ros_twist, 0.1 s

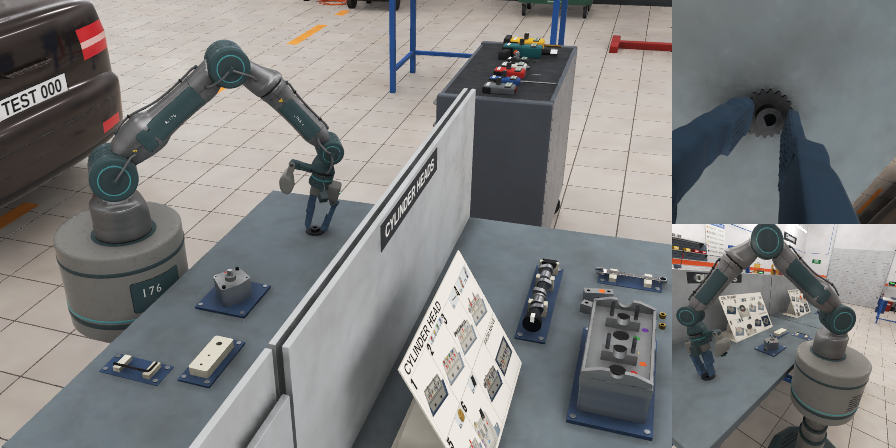R 244 486 26, -20 -16 -97, -77 -59 26, 31. Base. Camera 1766 -833 1076, -65 60 -46, 70 72 -4

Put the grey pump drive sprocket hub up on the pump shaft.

twist: {linear: {x: -0.005, y: 0.000, z: -0.013}, angular: {x: 0.00, y: 0.00, z: 0.00}}
gripper: {position: 0.031}
cmd_vel: {linear: {x: 0.000, y: 0.000}, angular: {z: 0.00}}
